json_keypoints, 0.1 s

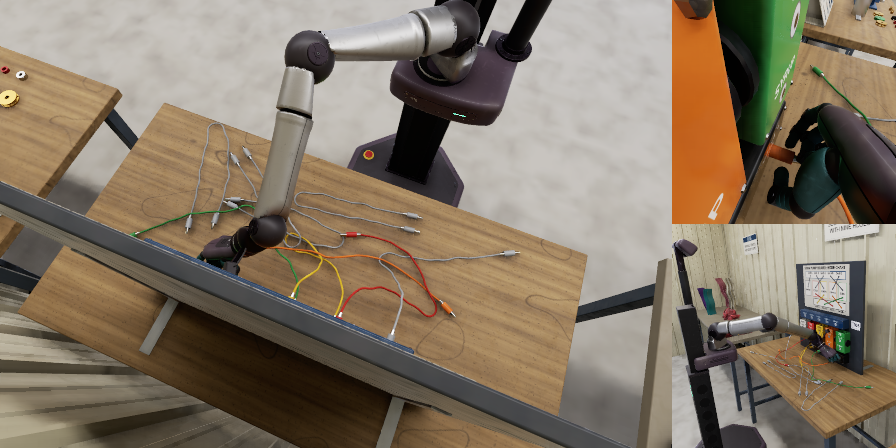R 736 -310 62, 46 1 -89, 1 -100 -1, 13, tips 17 28 106, 17 68 107, 7 43 69, -10 42 60, -22 40 54. Base. Camera 837 43 998, -34 -14 -93, -39 92 0
{"arm": {"points": [680.8, -311.4, 168.8, 736.2, -293.9, 62.5, 736.4, -326.4, 62.3], "thumb": [16.6, 28.0, 106.2], "index": [17.2, 67.6, 107.1], "middle": [6.5, 43.4, 68.6], "ring": [-10.3, 42.0, 59.8], "little": [-21.7, 39.9, 53.8]}, "base": [0.0, 0.0, 0.000]}

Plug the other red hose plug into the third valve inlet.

{"arm": {"points": [674.9, -311.5, 178.2, 730.3, -293.9, 71.9, 730.4, -327.2, 71.6], "thumb": [17.6, 27.5, 106.1], "index": [17.9, 67.1, 108.2], "middle": [6.5, 43.6, 73.6], "ring": [-10.3, 41.2, 63.7], "little": [-21.1, 39.7, 55.8]}, "base": [0.1, 0.0, 0.000]}
